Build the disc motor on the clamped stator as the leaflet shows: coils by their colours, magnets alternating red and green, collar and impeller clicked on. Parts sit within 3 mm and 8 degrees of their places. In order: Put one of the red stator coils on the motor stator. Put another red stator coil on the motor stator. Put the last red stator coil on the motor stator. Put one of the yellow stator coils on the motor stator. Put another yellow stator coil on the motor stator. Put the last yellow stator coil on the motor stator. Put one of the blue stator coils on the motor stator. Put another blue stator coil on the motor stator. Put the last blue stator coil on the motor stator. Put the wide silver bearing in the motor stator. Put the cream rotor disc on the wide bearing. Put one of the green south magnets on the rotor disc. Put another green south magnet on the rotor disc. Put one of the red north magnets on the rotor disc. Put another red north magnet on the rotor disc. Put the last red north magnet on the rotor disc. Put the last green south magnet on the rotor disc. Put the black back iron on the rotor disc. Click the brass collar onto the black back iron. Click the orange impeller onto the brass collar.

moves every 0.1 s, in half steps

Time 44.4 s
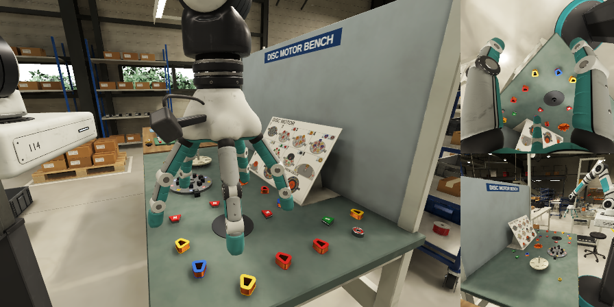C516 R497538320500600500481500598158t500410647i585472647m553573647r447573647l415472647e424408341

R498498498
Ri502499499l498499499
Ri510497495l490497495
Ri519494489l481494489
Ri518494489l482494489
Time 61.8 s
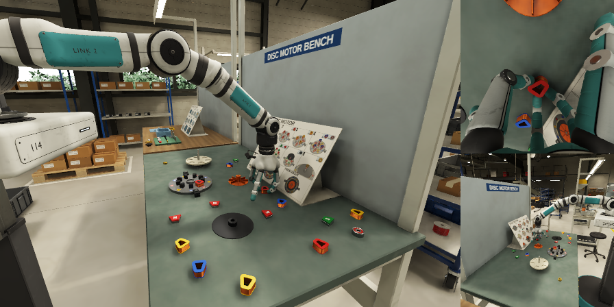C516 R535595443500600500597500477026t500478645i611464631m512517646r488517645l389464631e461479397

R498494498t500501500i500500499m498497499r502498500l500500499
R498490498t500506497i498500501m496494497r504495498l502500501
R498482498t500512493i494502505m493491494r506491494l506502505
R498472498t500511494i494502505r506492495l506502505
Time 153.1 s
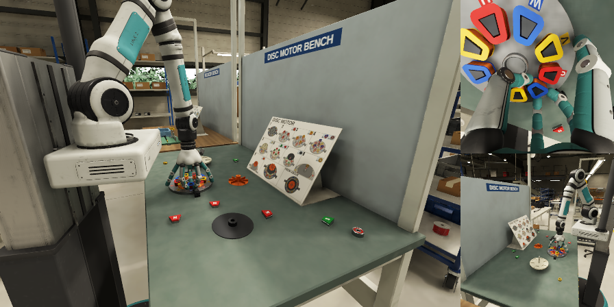C516 R460592450501600492520491402035t500474645i590471645m515521646r485521646l405470643e444432431

R500496498t500493500i513496493r496504500l490496493
R498484498t500491501i513496492r497504500l488496492
R500472498t500492502i513496491l488496491
R505464495t500493502i511497492l492497493
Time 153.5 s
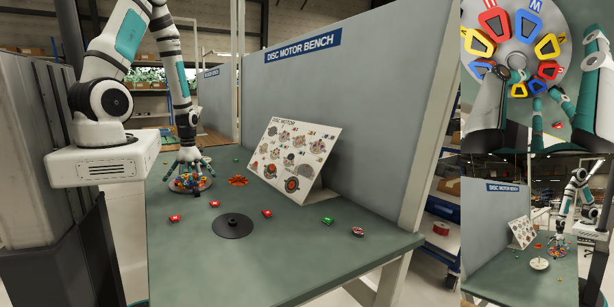C516 R460588450501600492520492402048t500466646i604466636m518525646r482525646l393465634e442430428

R514462489500502500500t500500501i510497492l494498494
R539466477500508500500t500503500l496499496
R568474459500514500500t500504500
R594484445502522500500i503499497
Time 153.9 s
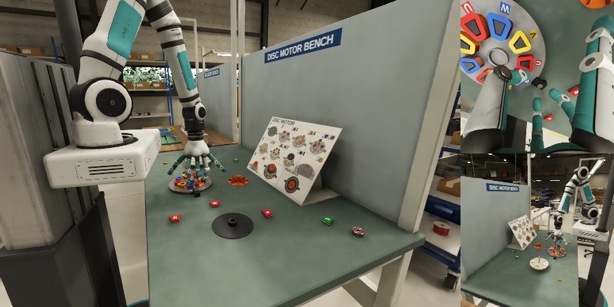C516 R471582444501600492512492401047t500468647i610464632m518525647r482525646l388464630e442426419

R608492436502526500500
R614496433502526500500
R616496431500526498500
R615498427500526498500
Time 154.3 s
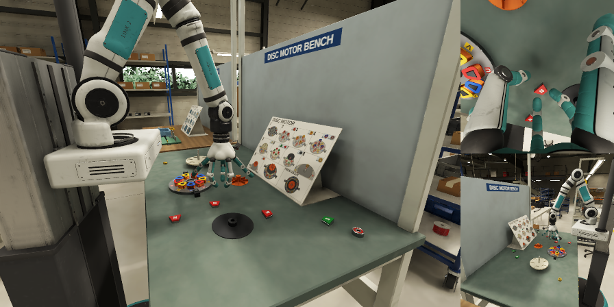C516 R496581430499600494492494401047t500468647i611464631m518525647r482525646l388464629e453428411

R615500425502524498500
R614500423502524498500
R612500423500524498500
R612500423500526498500
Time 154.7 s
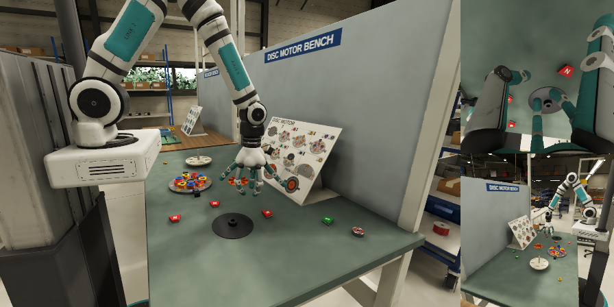C516 R520581413498600496474496404047t500468647i611464631m518525647r482525646l388464629e466432403

R615500425500526498500
R615502427500526498500
R613504429502528498500
R614506431501532496500
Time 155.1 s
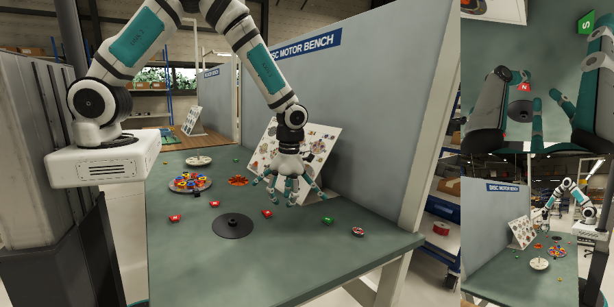C516 R546582397498600498454497411047t500468647i611464631m518525647r482525646l388464629e478441395

R614508435499534496500
R615510441500534498500
R614512445502538498500
R609516450501540496500
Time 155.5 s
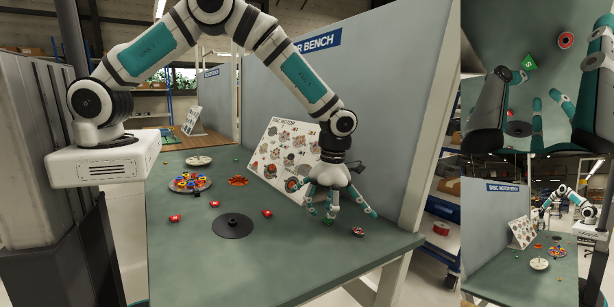C516 R571585384498600499431498428047t500468647i611464631m518525647r482525646l388464629e491455389

R602518455501540496500
R583518467499540496500
R561516477500538498500
R536514487500530498500
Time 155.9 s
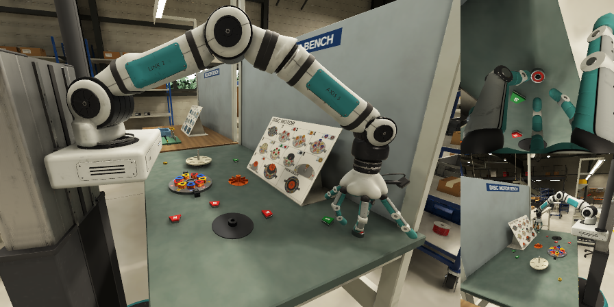C516 R588589378499600500413499451047t500468647i611464631m518525647r482525646l388464629e500472385

R517512495500520498500
R506504499500510498500
R500500500
R498498500500500498500
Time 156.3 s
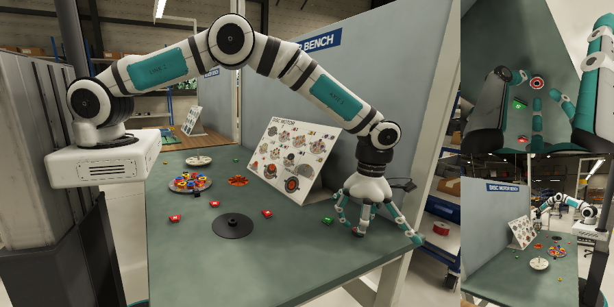C516 R589590377499600500410499457047t500468647i611464631m518525647r482525646l388464629e502476384

hold
hold
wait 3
R496496499
hold
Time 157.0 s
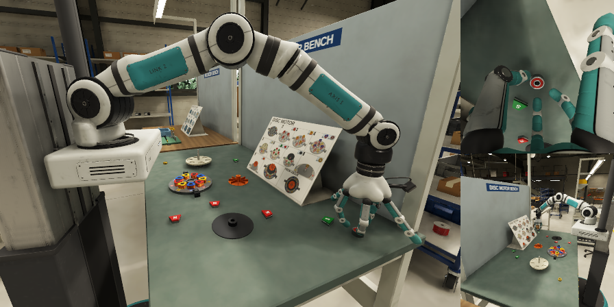C516 R589590377500600500410500457047t500468647i611464631m518525647r482525646l388464629e502475384

R498498500
hold
hold
R498516500t500504500i502499498m498497500r502498500
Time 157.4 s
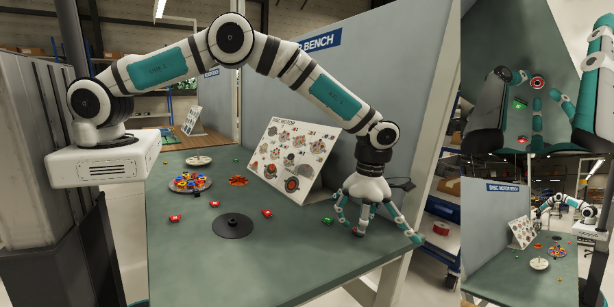C516 R589590378500600500410500457047t500468647i611464631m518525647r482525646l388464629e502475384

R498532500t500508500m496494500r504495500
R498526500t500510500m494492500r505492500
R500508498t500506500i501500499m497496500r506492500
Rt500506500m497496500r503496500
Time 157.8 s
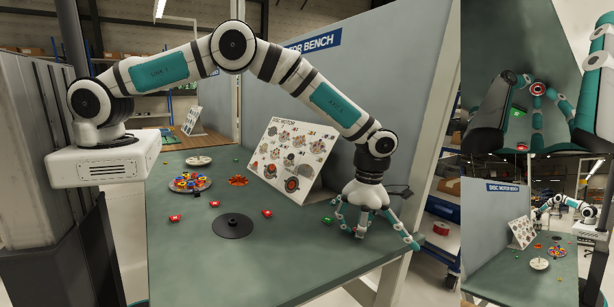C516 R589595378500600500410500457030t500478647i612463630m514519647r486519647l388464629e503478384

R498498498t500502500m499498500
Rt500504498i500500499m498497499r501498499l501500501
Rt500507496i498501502m496495497r503495497l504501504
Rt500508496i495502505l506502505
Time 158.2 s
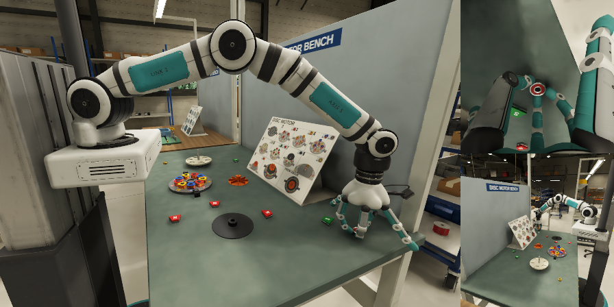C516 R589595377500600500410500457026t500480646i609465632m513518647r488517646l388464630e503478384

R498498500i494502505m496494497r504494497l506502505
R498494500i494502505m496494497l506502505
R498490500i494501504l506502505
R498482500t500507497i496501503m495494497l506502504
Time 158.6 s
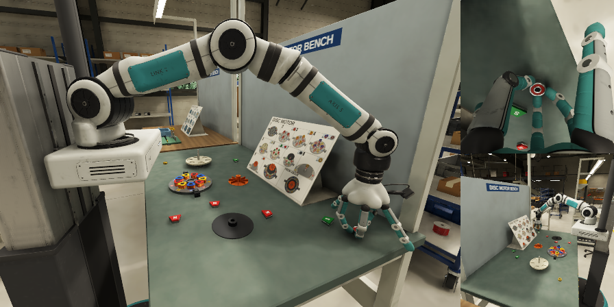C516 R589594378500600500410500457025t500480646i603467638m513517646r488517646l396466637e503478384

R498474500500498500500t500508496i497501502l506502504
R494474501500488500500i497501502l506502504
R485478505500476500500i498501501l507502504
R462476515500460500500i498501501m495494496r504494497
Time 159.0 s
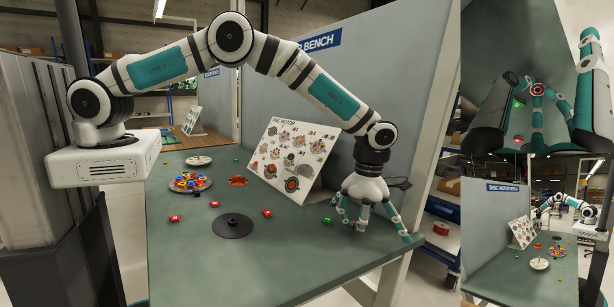C516 R588590378500600500414500448025t500480646i598468641m512517647r488517646l403469642e501474385

R436474530500446500500i497501501
R414472542500444500500i496501502l504501502
R399472548500448500500i495501503
R392476554500452502500i495502503l503501501
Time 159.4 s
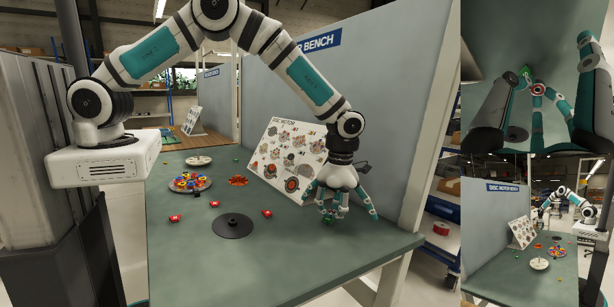C516 R571584387501600500442500419025t500480646i595469643m512517646r488517646l409470644e492456389

R390482558500458502500
R391486562500464502500
R390488564500468502500
R390494566502472502500
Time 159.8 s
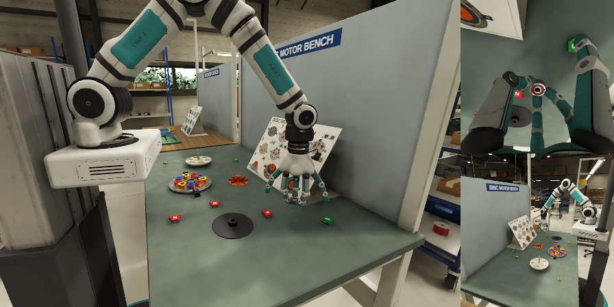C516 R547581401500600499468499405025t500480646i591471645m512517646r488517646l410471645e479442396

R390498568502474502500
R391500570500478502500
R391500572500480502500
R391500574500482502500
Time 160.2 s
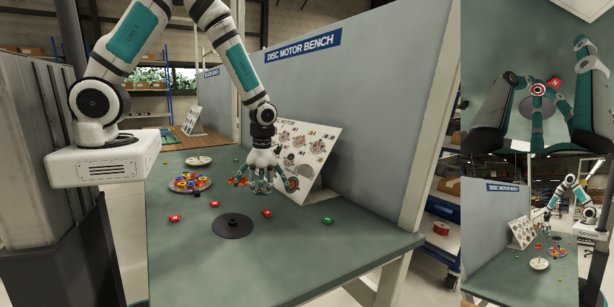C516 R523581417500600499485500401025t500480646i591471645m512517646r488517646l410471645e468434403

R393502574502486502500
R393502572502486502500
R393500572500486502500
R393498574500486500500
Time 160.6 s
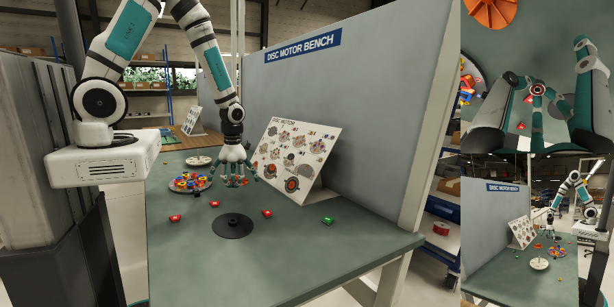C516 R500582433500600499497499400025t500480646i591471645m512517646r488517646l410471645e457429411

R393496574502488500500
R393496572502488502500
R395498572502486502500
R397502569502486502500
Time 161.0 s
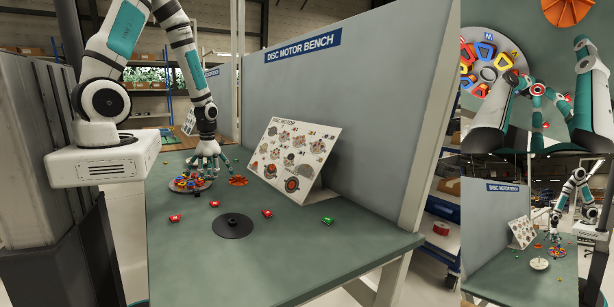C516 R477582450501600499507499400025t500480646i591471645m512517646r488517646l410471645e446427418

R402504566502488502500
R418510555502490502500
R437516544500490502500
R462518527501492504500
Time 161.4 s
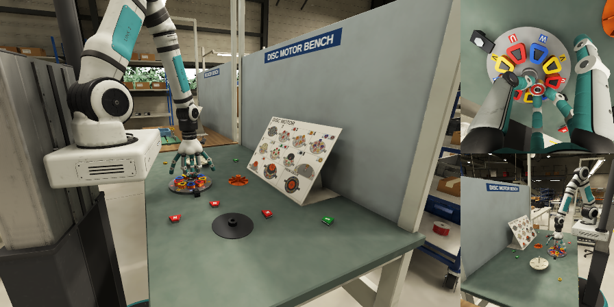C516 R459584462501600499516499401025t500480646i591471645m512517646r488517646l410471645e439428426

R482518513
R494510503502498502500
hold
hold
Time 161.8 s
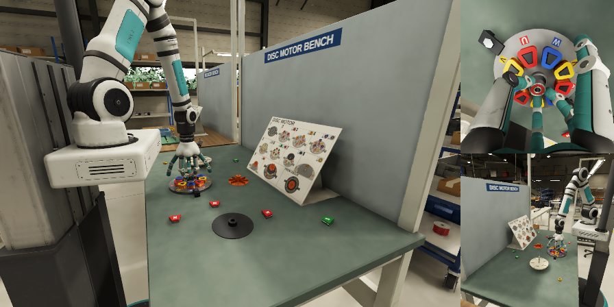C516 R456587464500600500519500402025t500480646i591471645m512517646r488517646l410471645e439430429

hold
hold
R502498498
hold
